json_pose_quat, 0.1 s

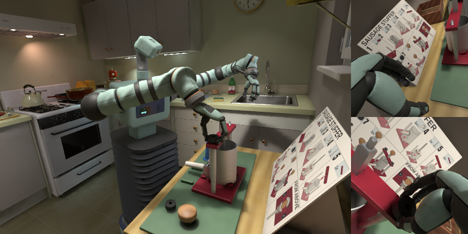R 635 -122 218, -1 0 -100, 95 32 -1, 24, tips 7 20 104, 22 56 105, 3 57 104. L 508 301 262, -15 -31 -94, -91 42 0, 39, tips 13 -13 104, 18 -65 106, 4 -65 105. Base. Camera 976 -551 448, -74 61 -28, 65 76 -6
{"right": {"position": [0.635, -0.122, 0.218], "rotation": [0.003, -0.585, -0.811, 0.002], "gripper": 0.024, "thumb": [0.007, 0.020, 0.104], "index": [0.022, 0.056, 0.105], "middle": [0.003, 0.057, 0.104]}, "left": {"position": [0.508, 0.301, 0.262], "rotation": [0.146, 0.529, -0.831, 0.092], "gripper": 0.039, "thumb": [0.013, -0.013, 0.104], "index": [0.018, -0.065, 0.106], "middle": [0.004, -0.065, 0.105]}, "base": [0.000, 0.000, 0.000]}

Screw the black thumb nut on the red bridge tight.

{"right": {"position": [0.636, -0.121, 0.220], "rotation": [0.003, -0.708, -0.707, 0.002], "gripper": 0.009, "thumb": [0.017, 0.041, 0.098], "index": [0.017, 0.045, 0.102], "middle": [0.003, 0.053, 0.103]}, "left": {"gripper": 0.040, "index": [0.018, -0.066, 0.106], "middle": [0.004, -0.066, 0.105]}}
